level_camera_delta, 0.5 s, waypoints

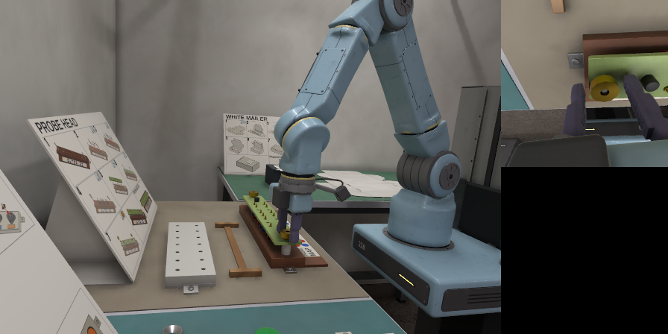R 98 237 620, 1 100 1, -38 0 93, 40. Base. Camera 306, 1 17 98, 100 -7 0

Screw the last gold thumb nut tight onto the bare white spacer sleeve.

R512500518499372499500 B500500500
